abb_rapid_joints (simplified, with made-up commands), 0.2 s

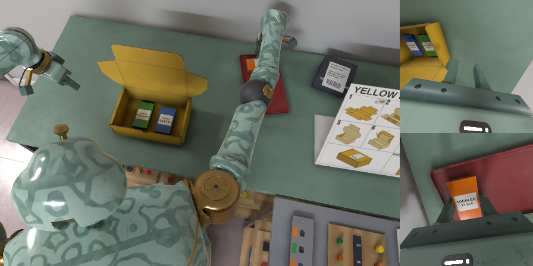R joints 94 44 -42 18 88 -114 -70, 594 -606 17, 0 2 -100, -97 23 1, 53. L joints 122 23 -95 79 139 -97 37, 603 65 171, 6 -24 -97, 75 66 -11, 35. Torso joints 185. Base. Camera 15 -166 903, 38 -13 -92, -31 -95 0
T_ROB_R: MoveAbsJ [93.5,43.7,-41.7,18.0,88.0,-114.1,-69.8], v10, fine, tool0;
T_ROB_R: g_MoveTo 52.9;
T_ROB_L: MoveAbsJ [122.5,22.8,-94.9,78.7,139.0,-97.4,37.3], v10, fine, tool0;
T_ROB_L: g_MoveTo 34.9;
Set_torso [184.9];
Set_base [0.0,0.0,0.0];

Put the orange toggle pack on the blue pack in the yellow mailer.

T_ROB_R: MoveAbsJ [94.3,45.1,-40.4,22.0,89.8,-119.5,-65.4], v80, fine, tool0;
T_ROB_R: g_MoveTo 40.9;
T_ROB_L: MoveAbsJ [122.5,22.9,-94.9,78.9,138.9,-97.3,37.4], v10, fine, tool0;
